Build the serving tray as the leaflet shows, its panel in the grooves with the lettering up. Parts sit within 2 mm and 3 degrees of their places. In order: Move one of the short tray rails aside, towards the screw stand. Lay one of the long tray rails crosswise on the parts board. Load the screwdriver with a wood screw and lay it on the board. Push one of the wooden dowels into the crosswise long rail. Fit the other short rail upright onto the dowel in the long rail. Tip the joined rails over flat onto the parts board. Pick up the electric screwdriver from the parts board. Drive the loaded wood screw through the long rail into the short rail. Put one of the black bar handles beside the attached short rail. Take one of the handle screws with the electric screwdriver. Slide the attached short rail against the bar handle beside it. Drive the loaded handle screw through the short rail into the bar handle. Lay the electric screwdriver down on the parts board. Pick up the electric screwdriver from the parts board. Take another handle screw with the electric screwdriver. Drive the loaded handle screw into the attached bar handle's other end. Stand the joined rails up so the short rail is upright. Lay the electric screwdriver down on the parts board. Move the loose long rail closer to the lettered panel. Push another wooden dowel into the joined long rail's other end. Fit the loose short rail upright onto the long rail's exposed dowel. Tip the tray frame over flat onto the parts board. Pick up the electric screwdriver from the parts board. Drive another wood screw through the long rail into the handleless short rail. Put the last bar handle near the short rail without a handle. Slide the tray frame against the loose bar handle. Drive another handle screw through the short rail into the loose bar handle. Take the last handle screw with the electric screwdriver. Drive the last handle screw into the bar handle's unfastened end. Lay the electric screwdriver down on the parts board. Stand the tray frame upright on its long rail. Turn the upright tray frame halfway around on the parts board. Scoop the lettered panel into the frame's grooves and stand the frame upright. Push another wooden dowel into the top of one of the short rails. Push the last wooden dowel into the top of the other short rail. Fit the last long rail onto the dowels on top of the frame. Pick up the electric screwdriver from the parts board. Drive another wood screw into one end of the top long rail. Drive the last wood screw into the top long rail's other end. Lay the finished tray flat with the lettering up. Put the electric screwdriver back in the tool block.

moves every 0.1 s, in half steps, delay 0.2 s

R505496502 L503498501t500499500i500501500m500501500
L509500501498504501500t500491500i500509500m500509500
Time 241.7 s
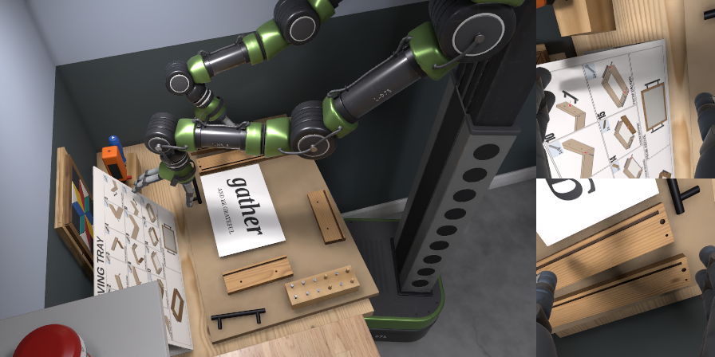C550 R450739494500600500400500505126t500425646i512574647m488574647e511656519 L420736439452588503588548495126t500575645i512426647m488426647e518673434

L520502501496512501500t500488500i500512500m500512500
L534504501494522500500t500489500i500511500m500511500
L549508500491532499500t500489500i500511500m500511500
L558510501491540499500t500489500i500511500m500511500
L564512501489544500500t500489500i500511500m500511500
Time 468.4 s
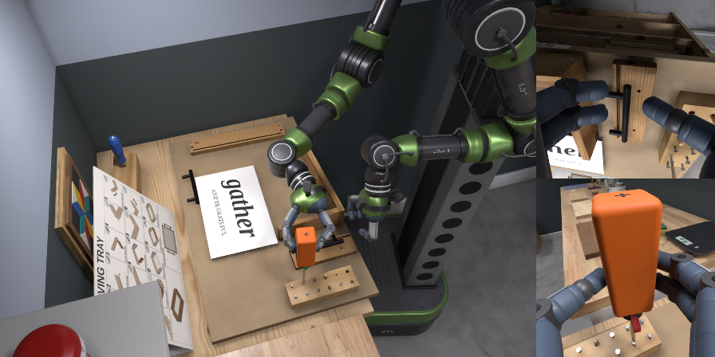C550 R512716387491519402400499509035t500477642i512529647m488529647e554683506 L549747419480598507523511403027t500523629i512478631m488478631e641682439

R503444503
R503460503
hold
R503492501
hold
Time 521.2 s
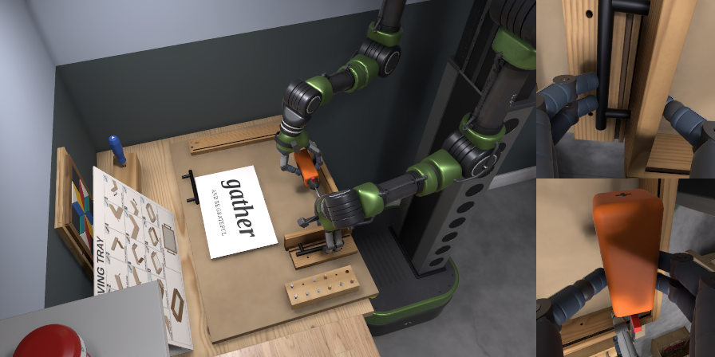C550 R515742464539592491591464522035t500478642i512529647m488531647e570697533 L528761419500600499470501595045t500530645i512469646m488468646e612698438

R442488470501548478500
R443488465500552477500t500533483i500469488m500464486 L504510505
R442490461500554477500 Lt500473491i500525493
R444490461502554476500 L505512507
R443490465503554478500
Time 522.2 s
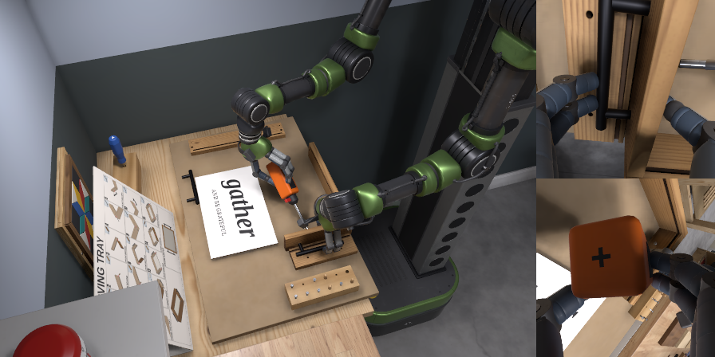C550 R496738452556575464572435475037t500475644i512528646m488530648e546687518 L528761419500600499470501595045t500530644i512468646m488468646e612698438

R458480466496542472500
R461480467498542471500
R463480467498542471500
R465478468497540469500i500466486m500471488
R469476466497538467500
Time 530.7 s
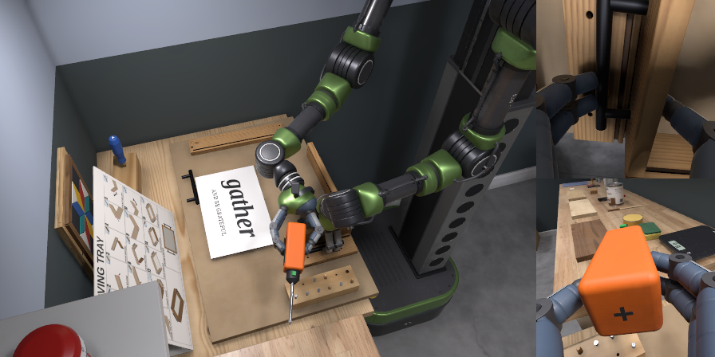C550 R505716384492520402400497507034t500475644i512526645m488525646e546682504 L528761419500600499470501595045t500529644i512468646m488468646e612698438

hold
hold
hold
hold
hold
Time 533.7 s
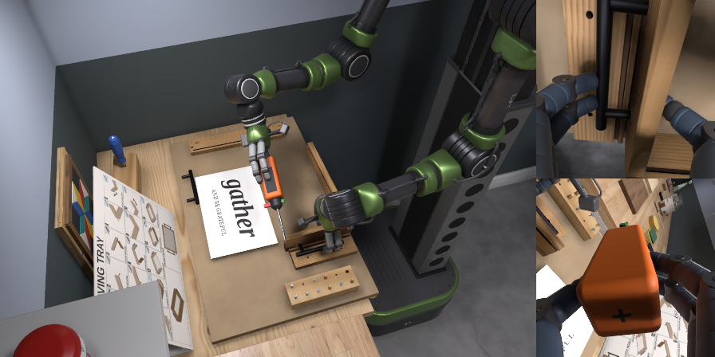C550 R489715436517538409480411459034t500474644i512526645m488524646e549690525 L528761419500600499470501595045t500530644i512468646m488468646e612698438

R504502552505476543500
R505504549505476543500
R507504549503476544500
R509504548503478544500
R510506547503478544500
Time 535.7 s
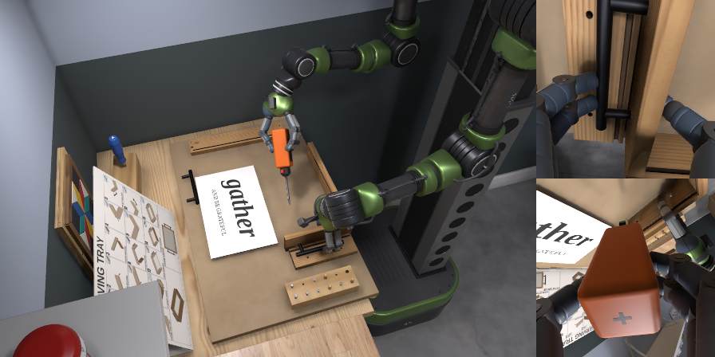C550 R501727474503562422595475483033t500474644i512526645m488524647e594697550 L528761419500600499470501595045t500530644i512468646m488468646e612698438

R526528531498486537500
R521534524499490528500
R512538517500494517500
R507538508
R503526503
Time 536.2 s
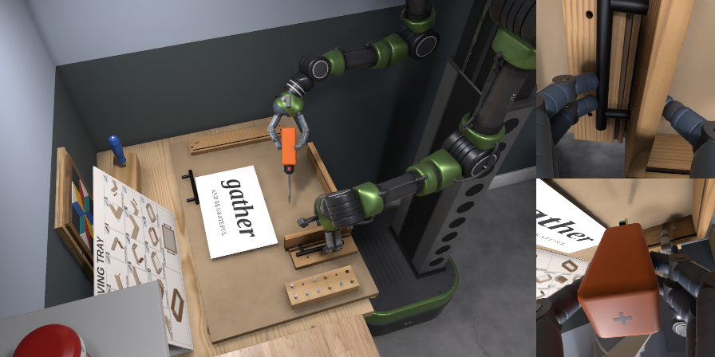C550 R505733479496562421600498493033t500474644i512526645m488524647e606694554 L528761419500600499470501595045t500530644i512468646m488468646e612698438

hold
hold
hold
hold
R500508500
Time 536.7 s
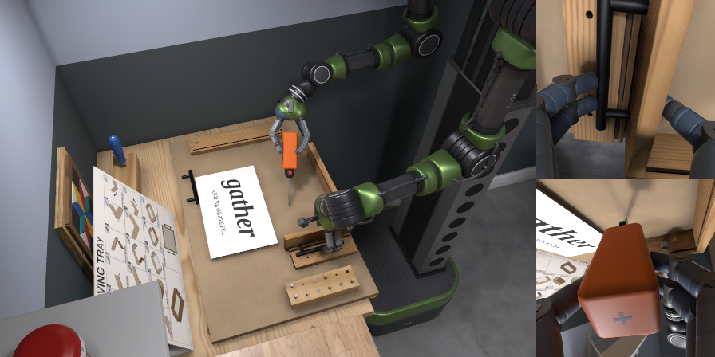C550 R506737480495562421600500494033t500474644i512526645m488524647e606694554 L528761419500600499470501595045t500530644i512468646m488468646e612698438

R500516500502500499500
R499524503
R499526503504500501500 Li500526492
R499526503
R500528500
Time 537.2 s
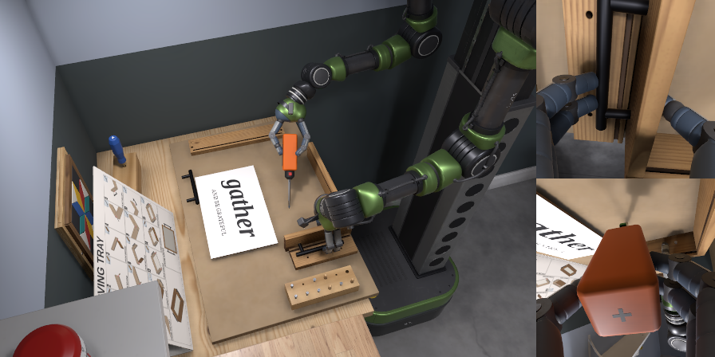C550 R505740480495562422600500494033t500474644i512526645m488524647e605694554 L528761419500600499470501595045t500530644i512468646m488468646e612698438

R500530500504500499500
R500530500
R500530500506500500500
R498530501508500499500
R498530501
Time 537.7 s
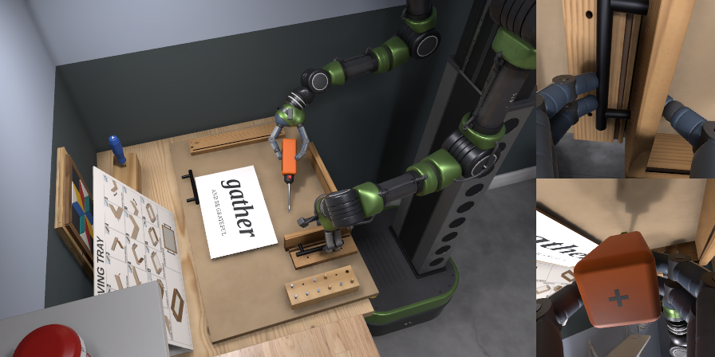C550 R505746480495563422600500494033t500474644i512526645m488524646e604695553 L528761419500600499470501595045t500530644i512468646m488468646e612698438

R498528501509500501500
R498530501511500500500
R498530501511500500500
R498528501513500500500
R498526501
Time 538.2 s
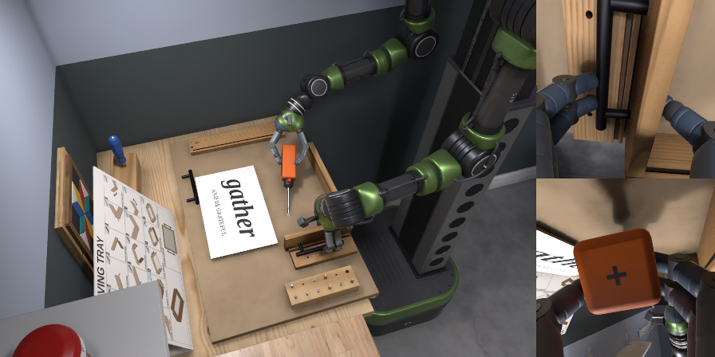C550 R505751481495566425600500494033t500474644i512526645m488524646e603695553 L528761419500600499470501595045t500530644i512468646m488468646e612698438

R498522501511500500500
R498518501510500499500
R498514501510500499500
R498510501510500499500
R500510500511500500500
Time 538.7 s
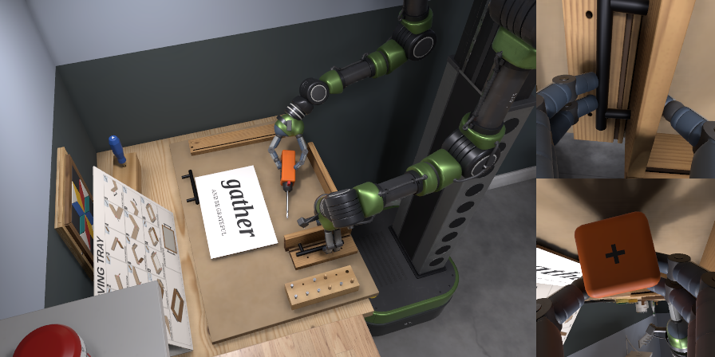C550 R505755481496569428600500494034t500474644i512526645m488524646e601696553 L528761419500600499470501595045t500530644i512468646m488468646e612698438

R499510498511500500500 Lt500474492
R500510500511500500500
R500512500511500500500
R500516500510500499500
R498518501512500498500
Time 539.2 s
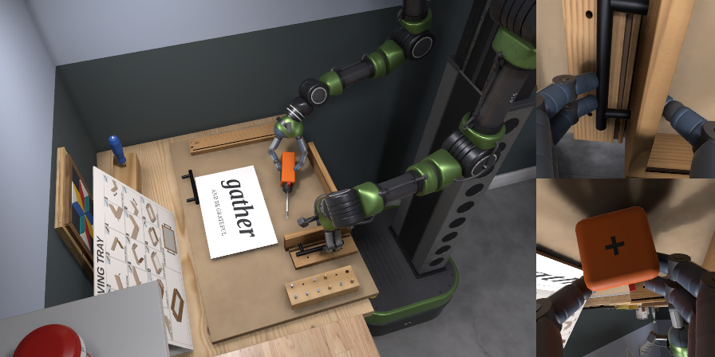C550 R505756481496572431600500494034t500474644i512526645m488524645e600696553 L528761419499600499470501595045t500530645i512468646m488468646e612698438

R499518498512500498500 L503512503
R499518498
hold
R499516496508500499500t500536481i500471489m500472490
hold
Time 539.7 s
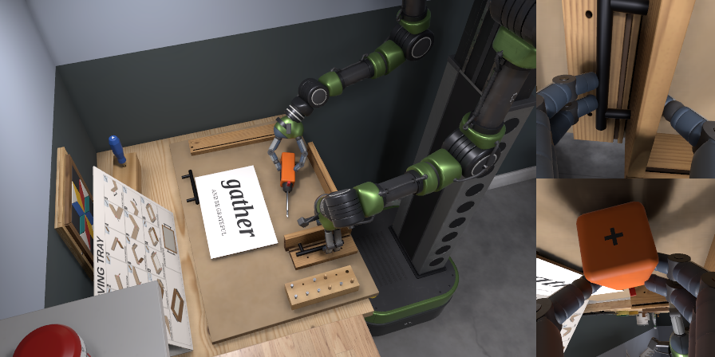C550 R504757481496574433600500494034t500474644i512526645m488525645e600696553 L528761419499600499470501595045t500530645i512468646m488468646e612698438

hold
hold
R502510499
R503506503
hold
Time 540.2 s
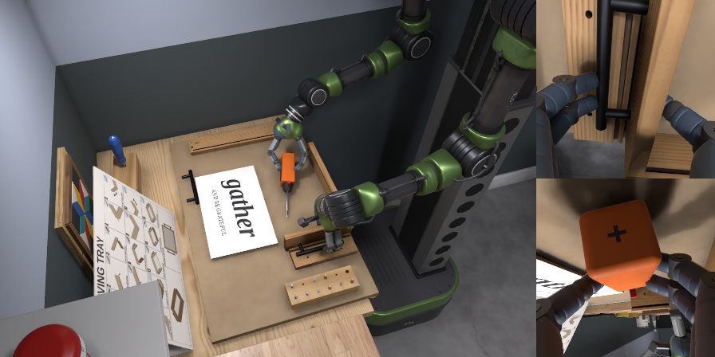C550 R504758481497575434600500495034t500476643i512527646m488526644e599696553 L528761419499600499470501595045t500530645i512468646m488468646e612698438

Rt500527488i500476492m500478494
Rt500510497i500491498m500492499
Rt500499500i500501500m500500501 Lt500473491
Rt500498500i500502499m500502500
Rt500497500i500503500m500503501
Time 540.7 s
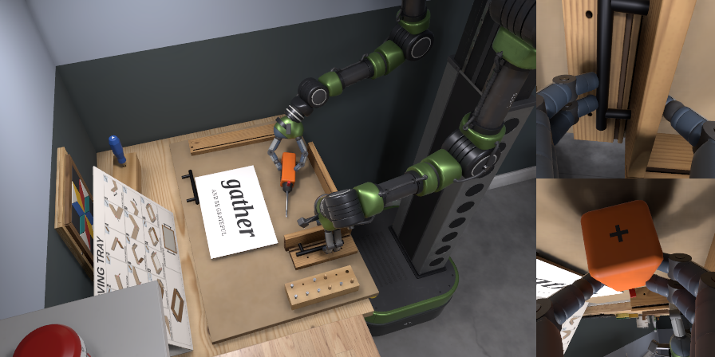C550 R505758481497576435600500495036t500474644i512528647m488526644e600696553 L528761419499600499470501595045t500530645i512468645m488468646e612698438

Rt500497500i500504500m500504500
Rt500491501i500508500m500510501
Rt500490502m500508502
Rt500490502i500505500
Rt500496501
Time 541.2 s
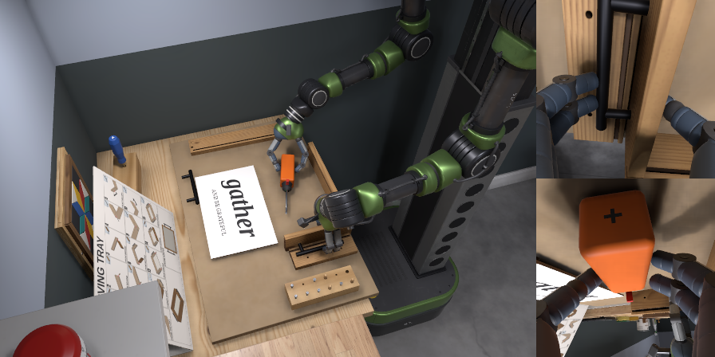C550 R505758481496577436600500494053t500465645i512535647m488534645e599696553 L528761419500600499470501595045t500530645i512468645m488468646e612698438

hold
Rt500502500
hold
hold
hold
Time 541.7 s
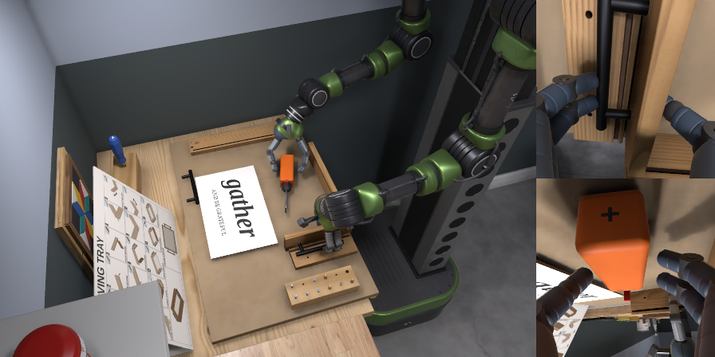C550 R505758481496577436600500494058t500462646i512537647m488536647e599696553 L528761419500600499470501595045t500530645i512468645m488468646e612698438

hold
Rm500501500
R498500501
hold
hold
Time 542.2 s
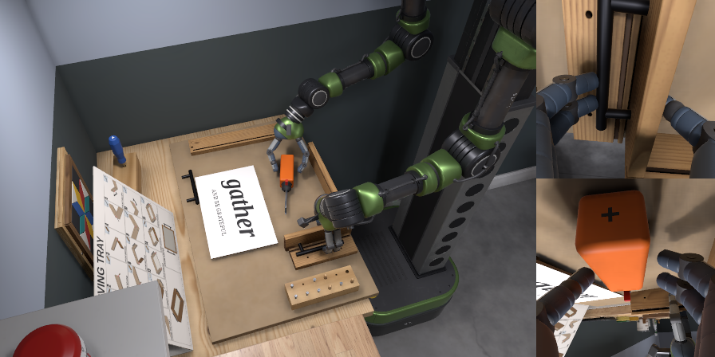C550 R505758481496577436600500494058t500462646i512537647m488537647e599696553 L528761419500600499470501595045t500530645i512468645m488468646e612698438

hold
hold
hold
R501502497506500500500
R501502497515500499500
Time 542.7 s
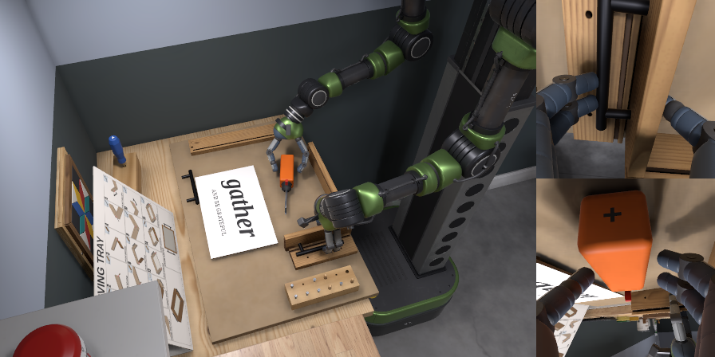C550 R504758481496577436600500494058t500462646i512537647m488537647e599696553 L528761419500600499470501595045t500530645i512468645m488468646e612698438

R499502496524500496500
R498502494530498496500
R495502493534498494500
R497502492537498495500
R498502494538498495500
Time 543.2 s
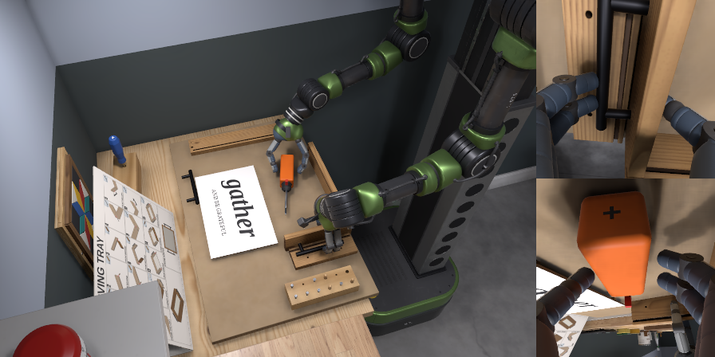C550 R504759481498584446600499495058t500462646i512537647m488537647e595697553 L528761419500600499470501595045t500530645i512468645m488468646e612698438

R498502494538498495500
R498502494537498495500
R497502492534498494500
R498502494528500496500
R499502496522500496500
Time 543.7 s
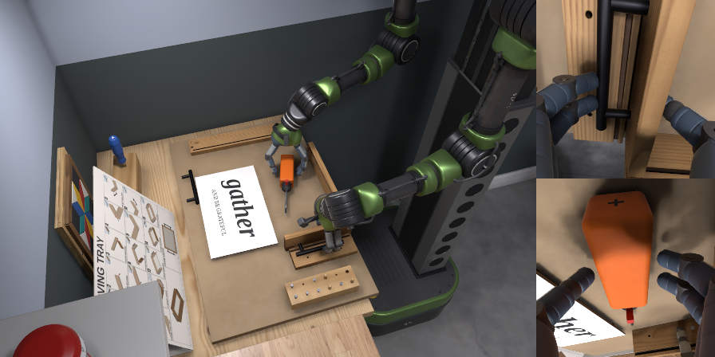C550 R504760480502595470600497496058t500462646i512537647m488537647e587698549 L528761419500600499470501595045t500530645i512468645m488468646e612698438

R499500498514500497500
L505510502
hold
hold
hold
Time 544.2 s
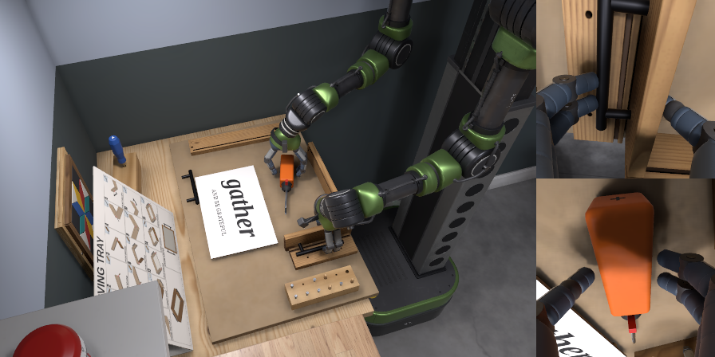C550 R503760480504598483600495495058t500462646i512537647m488537647e583698546 L528761419500600499470501595045t500530645i512469645m488468646e612698438

hold
hold
Rt500509500i500492500m500492500
Rt500512500i500488500m500488500
Rt500512500i500488500m500488500
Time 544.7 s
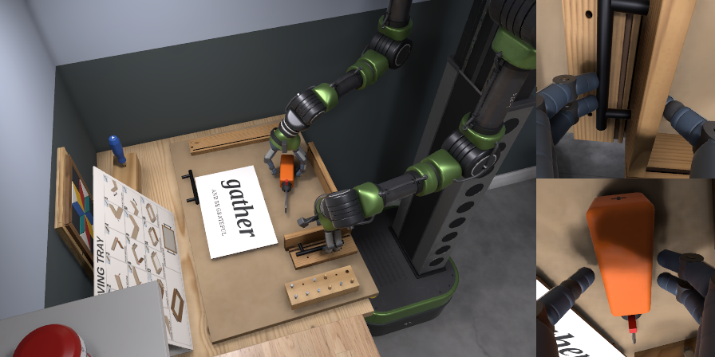C550 R503760480504598483600495495058t500462646i512537647m488537647e583698546 L528761419500600499470501595045t500530645i512469645m488468646e612698438

Rt500506500i500494500m500490500
Ri500499500m500499500
Rt500516494i500488496m500489496
Rt500531486i500476492m500477492
Rt500539478i500468487m500469487
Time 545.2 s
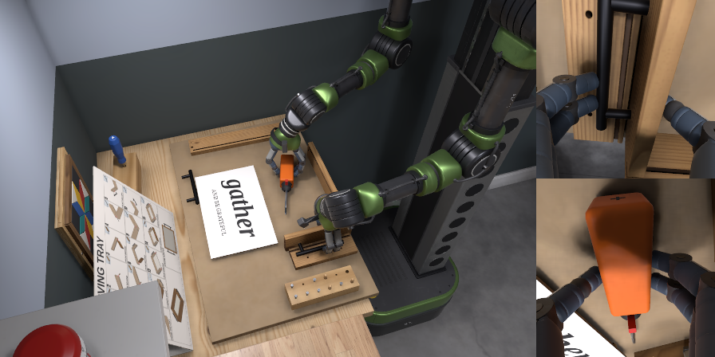C550 R503760480504598483600495495038t500473646i512528647m488528647e583698546 L528761419500600499470501595045t500530645i512469645m488468646e612698438

Rt500537480m500469488
Ri500468487m500468487
hold
hold
hold
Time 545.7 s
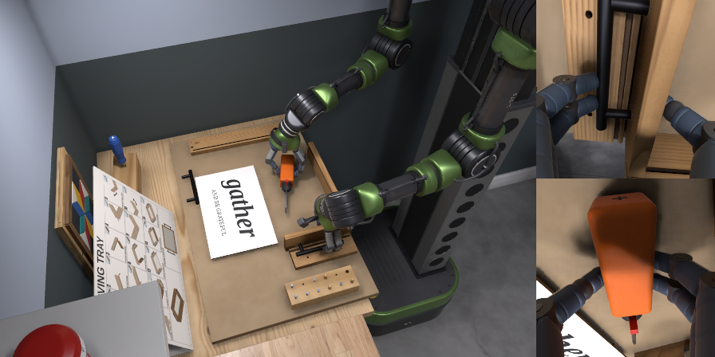C550 R503761480504598483600495495035t500475644i512528646m488528646e583698546 L528761419500600499470501595045t500530645i512469645m488468646e612698438

hold
hold
hold
hold
hold
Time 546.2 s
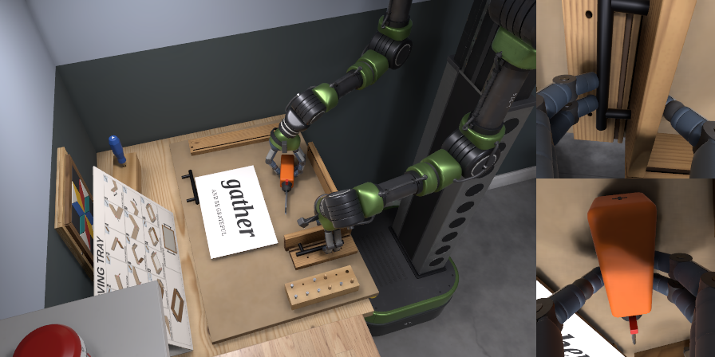C550 R503761480504598483600495495035t500475644i512527646m488528646e583698546 L528761419500600499470501595045t500530645i512469645m488468646e612698438

hold
hold
Lm500526493
hold
hold
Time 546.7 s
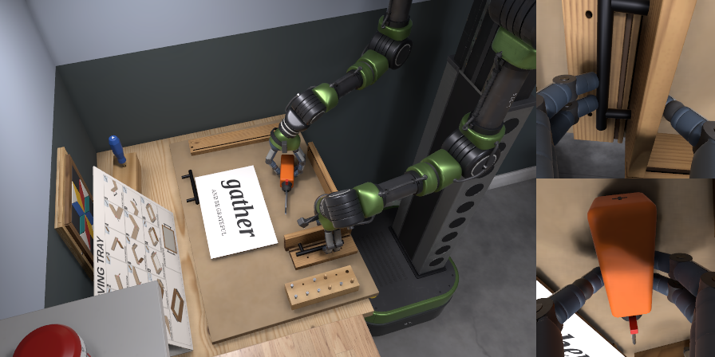C550 R503761480504598483600495495035t500475644i512527646m488528646e583698546 L528761419500600499470501595045t500530645i512469645m488468646e612698438

R503474501
R502450499
R497420492499504496500
R492404484499510492500
R482418468500520481500
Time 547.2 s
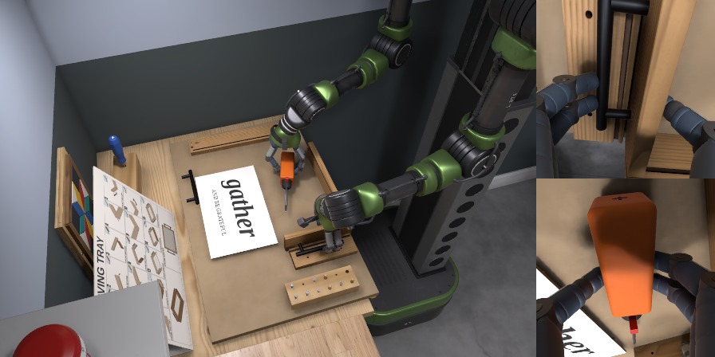C550 R503755480504598483600495495035t500475644i512528646m488528646e583698546 L528761419500600499470501595045t500530645i512469645m488468646e612698438

R476444456499528475500
R470468447497532469500
R469478443497534469500t500535482i500467487
R468480446497536469500
R470480445499536467500
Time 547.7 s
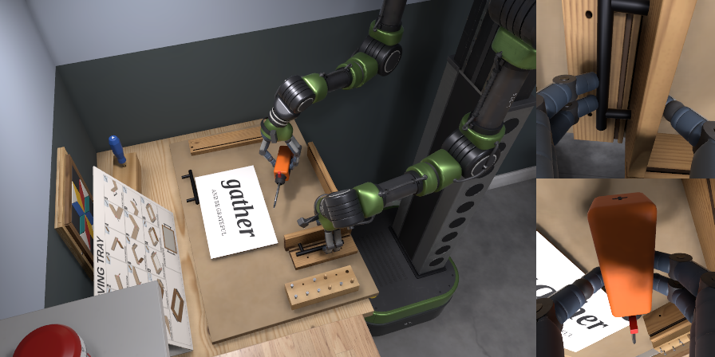C550 R499743471517596479595478477035t500475644i512527646m488528646e570697535 L528761419500600499470501595045t500530645i512469645m488468646e612698438

R472480446499536467500
R472480446497536467500
R476480449497534469500
R477480449497534469500
R480480450497534467500 Li500525493
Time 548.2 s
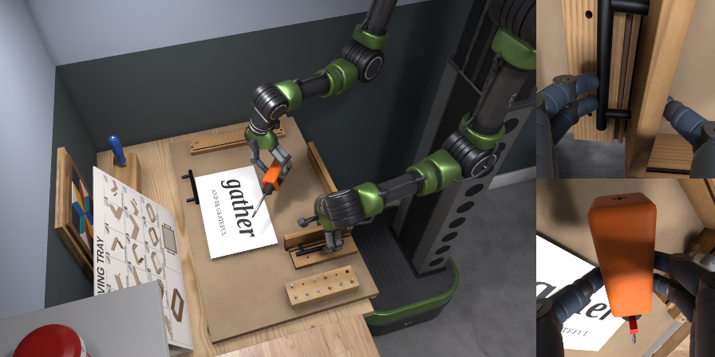C550 R493740460533590472578457455035t500475644i512527646m488528646e555692522 L528761419500600499470501595045t500530645i512469645m488468646e612698438

R480480450497536467500
R483480451497536467500
R485478452497536467500
R490478453497534467500
R492478454495534468500
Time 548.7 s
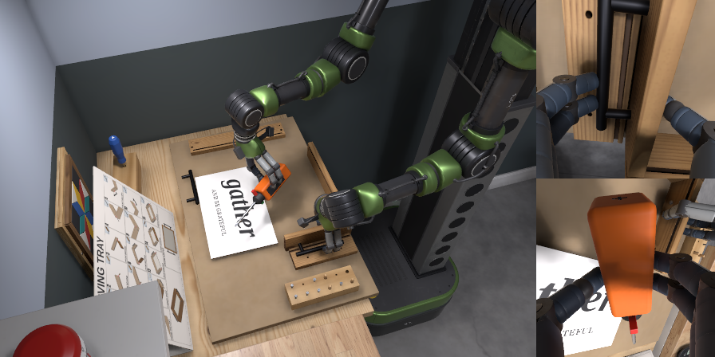C550 R489736448545579459550439438035t500475644i512527646m488527646e542684514 L528761419500600499470501595045t500530645i512469645m488468646e612698438

R494478453495534468500
R497478455497534467500
R498478454497534467500
R501478455497534467500
R504478456497534467500
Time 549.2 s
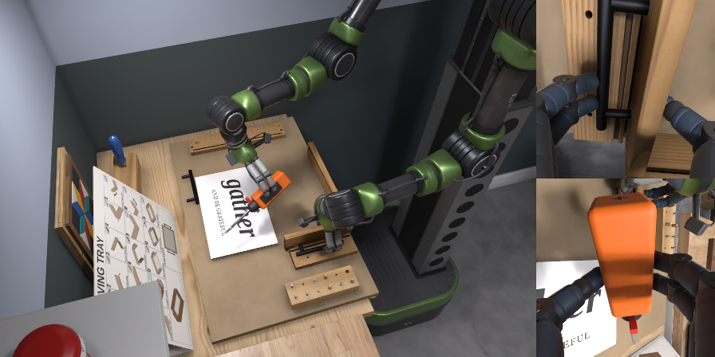C550 R488732438550568446521430432035t500475644i512527646m488527646e533677508 L528761419500600499470501595045t500530645i512469645m488468646e612698438

R505478456497534467500
R507478455494534466500
R509478454494534466500
R512478455496532465500
R514476455496532465500
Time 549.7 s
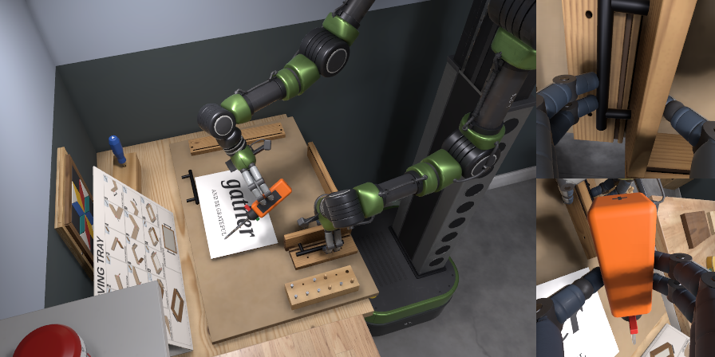C550 R490728427550552431484427433035t500475644i512527646m488527646e528671505 L528761419500600499470501595045t500530645i512469645m488468646e612698438

R515476454496532465500
R516478456496532465500
R518476455496532465500
R518476455497532463500
R519476453497532463500
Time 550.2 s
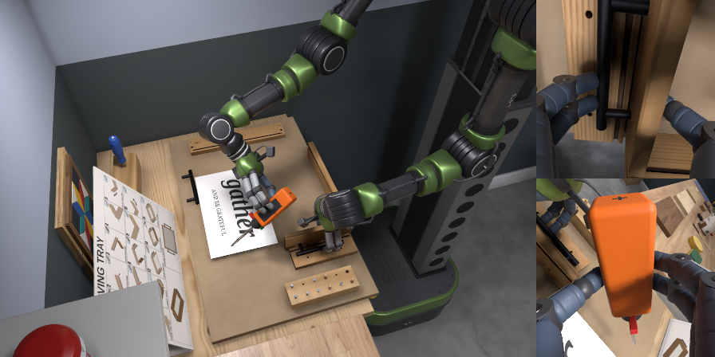C550 R493723417544539419452434442035t500475644i512527646m488527646e527669503 L528761419500600499470501595045t500530645i512469645m488468646e612698438

R519478453497530463500
R521476452497530463500t500535483i500467486m500467486
R521478452497530463500
R521476452497530463500
R521476452497530463500
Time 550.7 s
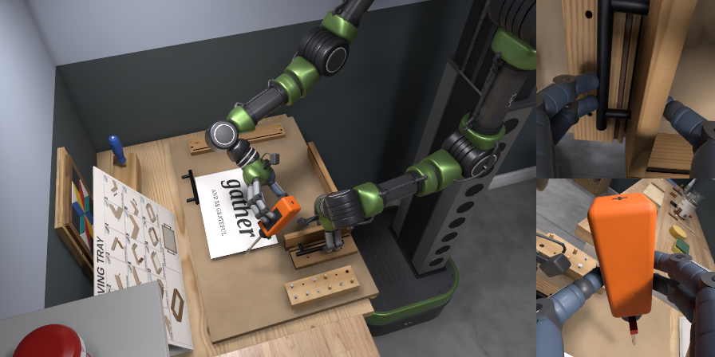C550 R496718407534528410425450456035t500475644i512527646m488527646e528669502 L528761419500600499470501595045t500530645i512469645m488468646e612698438

R523478451497530463500
R523478451499530462500
R521476452499530462500
R523476451500530464500
R523478451500530464500
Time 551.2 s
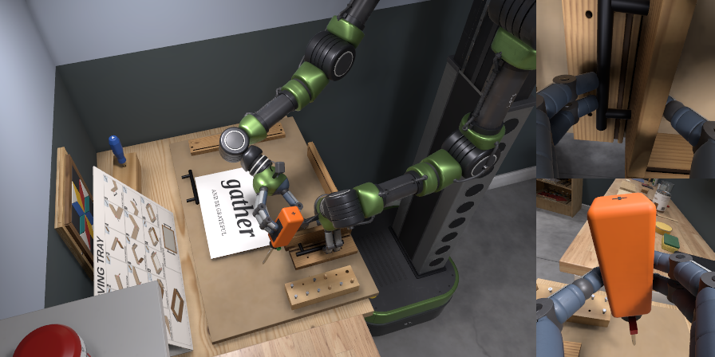C550 R500714397522521405408471473035t500475644i512527646m488527646e533673501 L528761419500600499470501595045t500530645i512469645m488468646e612698438

R523478451500530464500
R521484457501528466500
R518494462500524470500
R512514474499516479500
R506528487
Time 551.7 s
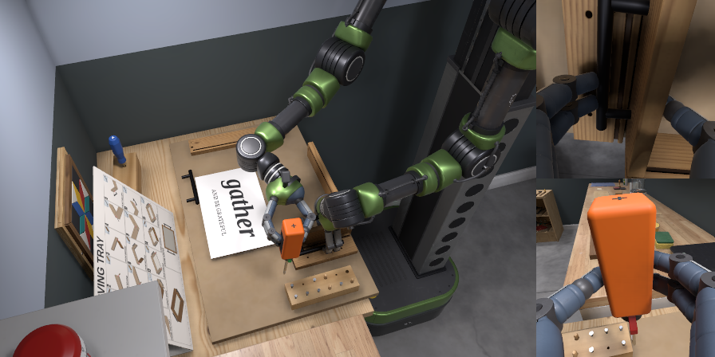C550 R504711386505518402400497494035t500475644i512527646m488527646e540677501 L528761419500600499470501595045t500530645i512469645m488468646e612698438

R501524497
R501514502
hold
hold
hold
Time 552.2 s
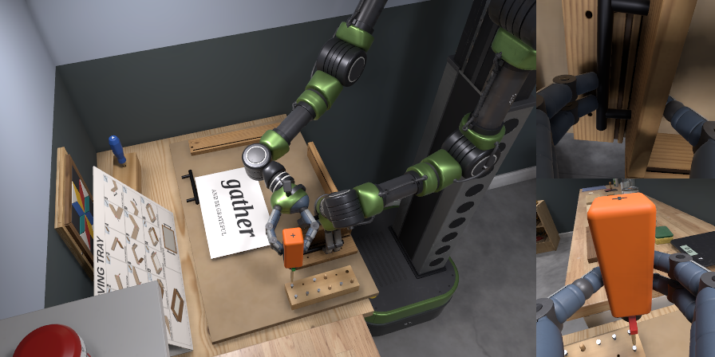C550 R504715385504517402400500496035t500475644i512527646m488527646e539675499 L528761419500600499470501595045t500530645i512469645m488468646e612698438

hold
hold
hold
R503504501
R503510501
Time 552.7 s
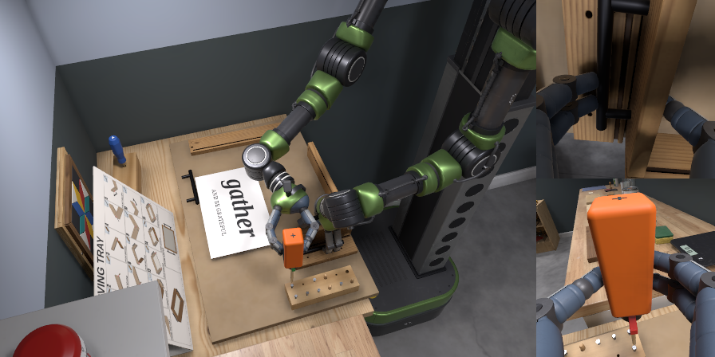C550 R504715385504518402400500496035t500475644i512527646m488527646e539675499 L528761419500600499470501595045t500530645i512469645m488468646e612698438

R503514501
R503512501
R503508501
hold
hold
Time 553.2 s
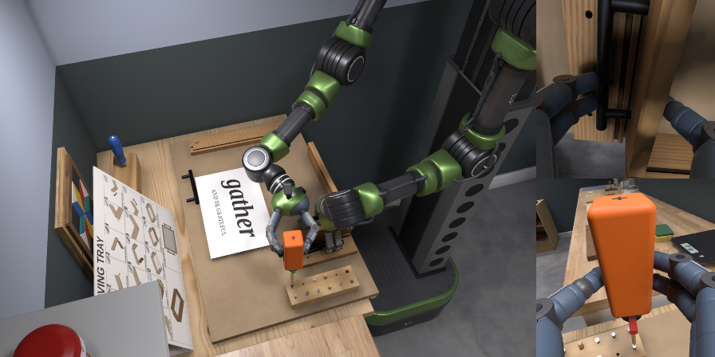C550 R504718385504517402400500496035t500475644i512527646m488527646e538674498 L528761419500600499470501595045t500530645i512469645m488468646e612698438

R501498502t500535484
hold
hold
hold
R501500502
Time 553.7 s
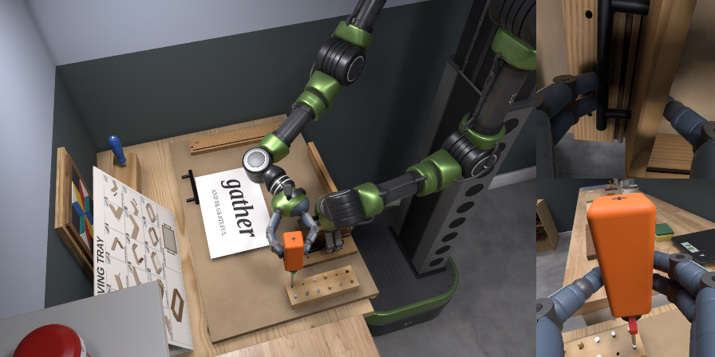C550 R504718385504518402400500496035t500475645i512527646m488527646e538674497 L528761419500600499470501595045t500530645i512469645m488468646e612698438

R501502502
hold
R501502504
hold
hold
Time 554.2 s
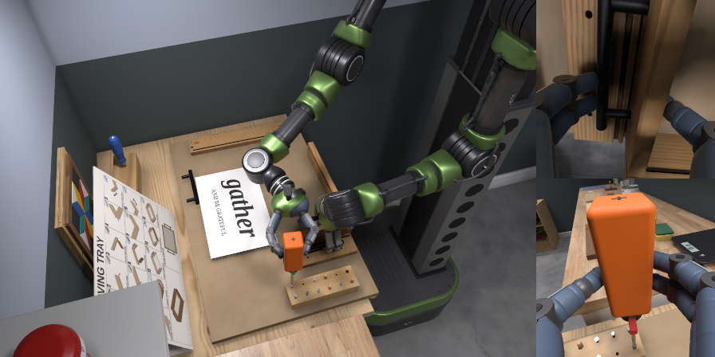C550 R504718385504517402400500496035t500475645i512527646m488527646e538673497 L528761419500600499470501595045t500530645i512469645m488468646e612698438

hold
R503502501
hold
hold
hold
hold
